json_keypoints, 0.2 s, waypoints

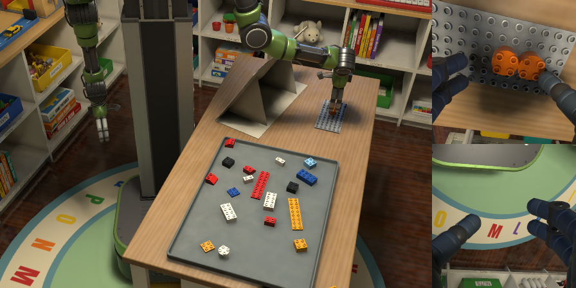R -79 -252 627, 38 8 -92, 90 19 39, 45, tips 0 -32 145, 12 30 147, -12 30 147. L 2 667 840, 1 0 -100, -96 28 -1, 69, tips 0 43 145, 12 -43 147, -12 -43 147. Base. Camera 1564 119 1989, -76 4 -65, 5 100 1
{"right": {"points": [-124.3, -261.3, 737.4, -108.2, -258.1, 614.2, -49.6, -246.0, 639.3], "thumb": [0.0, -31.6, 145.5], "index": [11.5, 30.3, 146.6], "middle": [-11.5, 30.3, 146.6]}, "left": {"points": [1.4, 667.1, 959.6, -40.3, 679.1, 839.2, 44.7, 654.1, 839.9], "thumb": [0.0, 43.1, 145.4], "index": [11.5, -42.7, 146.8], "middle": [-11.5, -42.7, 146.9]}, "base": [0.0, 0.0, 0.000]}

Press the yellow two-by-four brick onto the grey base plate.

{"right": {"points": [-124.1, -261.2, 737.5, -108.3, -258.1, 614.2, -49.2, -245.9, 639.4], "thumb": [0.0, -32.5, 145.2], "index": [11.5, 30.7, 146.7], "middle": [-11.5, 30.7, 146.7]}, "left": {"points": [52.3, 656.3, 973.0, 17.7, 655.6, 852.8, 88.7, 656.3, 853.3], "thumb": [0.0, 35.1, 145.8], "index": [11.5, -35.6, 146.9], "middle": [-11.5, -35.6, 146.9]}, "base": [0.0, -0.1, 0.000]}
